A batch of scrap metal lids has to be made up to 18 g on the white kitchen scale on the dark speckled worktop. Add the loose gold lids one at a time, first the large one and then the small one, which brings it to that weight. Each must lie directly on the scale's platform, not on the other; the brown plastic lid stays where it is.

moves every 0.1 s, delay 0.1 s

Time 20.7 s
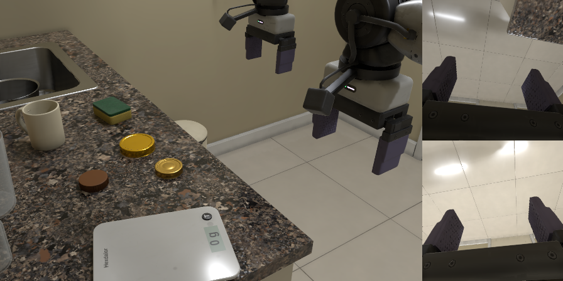C532 R529586472500600500444500583094e548528550 L548578371500600500445500583094e602544310

hold
B500496506
B500488520
B500476538
B499465554
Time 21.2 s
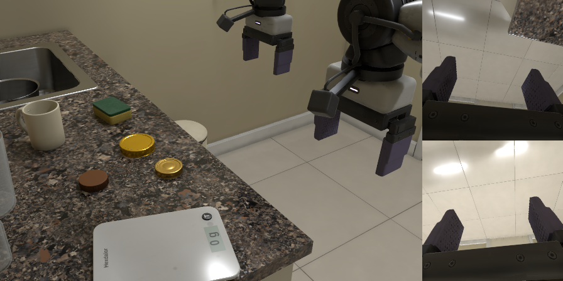C532 R525586469500600500440500580094e540528549 L550578369500600500440500580094e606544311

B498459564
B496458565
B494463559
B494472546
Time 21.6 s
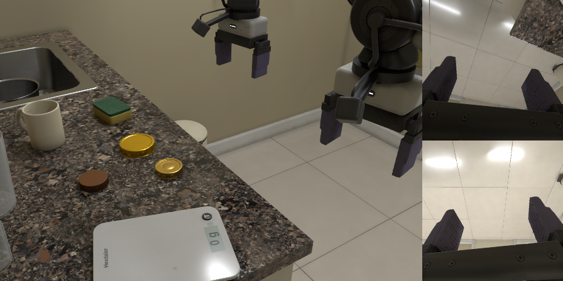C532 R512585463500600500427500568094e512528543 L553578368500600500427500568094e619544321

B497483528
hold
hold
hold
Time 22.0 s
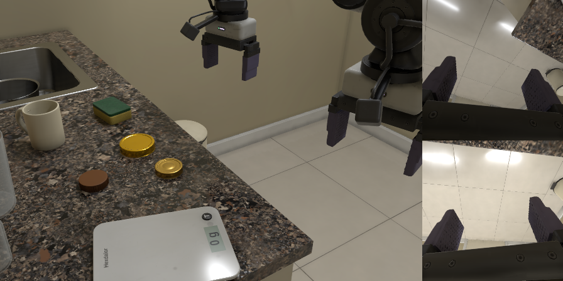C532 R509585460500600500424500565094e505528541 L555578368500600500424500565094e623544324

hold
hold
hold
hold
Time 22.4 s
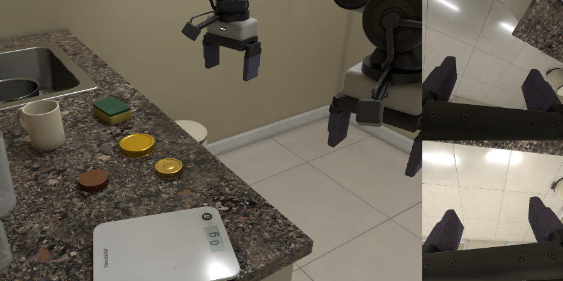C532 R509586460500600500424500565094e505528541 L555578368500600500424500565094e623544324

hold
R498500500
R493502499499501500500e500503501
R486505499498502499500e500508502
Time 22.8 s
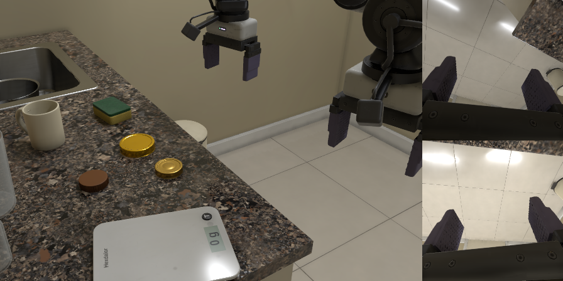C532 R508586460500600500424500565094e505528541 L555578368500600500424500565094e623544324

R478508498498502499500e498513501
R470511499497502499500e499517503
R464515499497502499500e498519503
R460519500497502500500e496523499
